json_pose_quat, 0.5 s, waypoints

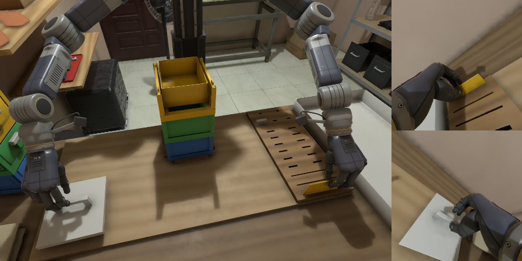R 636 -463 112, 9 0 -100, 100 4 9, 26, tips 15 26 124, 23 67 125, 6 67 125, -10 41 66, -22 39 60. L 722 270 85, 12 1 -99, -99 -1 -12, 6, tips 15 -36 125, 24 -58 126, 6 -58 126, -10 -40 66, -22 -39 60. Base. Camera 980 -164 627, -70 12 -70, 19 98 -2
{"right": {"position": [0.636, -0.463, 0.112], "rotation": [0.033, 0.692, 0.721, 0.028], "gripper": 0.026, "thumb": [0.015, 0.026, 0.124], "index": [0.023, 0.067, 0.125], "middle": [0.006, 0.067, 0.125], "ring": [-0.010, 0.041, 0.066], "little": [-0.022, 0.039, 0.060]}, "left": {"position": [0.722, 0.270, 0.085], "rotation": [0.044, -0.708, 0.703, -0.041], "gripper": 0.006, "thumb": [0.015, -0.036, 0.125], "index": [0.024, -0.058, 0.126], "middle": [0.006, -0.058, 0.126], "ring": [-0.010, -0.040, 0.066], "little": [-0.022, -0.039, 0.060]}, "base": [0.000, 0.000, 0.000]}

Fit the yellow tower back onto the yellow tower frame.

{"right": {"position": [0.636, -0.463, 0.113], "gripper": 0.027, "thumb": [0.015, 0.025, 0.124], "index": [0.023, 0.068, 0.125], "middle": [0.005, 0.068, 0.125], "ring": [-0.010, 0.041, 0.065], "little": [-0.021, 0.039, 0.060]}, "left": {"position": [0.722, 0.270, 0.092], "rotation": [0.042, -0.704, 0.707, -0.045], "gripper": 0.000, "thumb": [0.016, -0.048, 0.121], "index": [0.022, -0.049, 0.124], "middle": [0.006, -0.050, 0.123], "ring": [-0.010, -0.040, 0.064], "little": [-0.022, -0.040, 0.058]}}
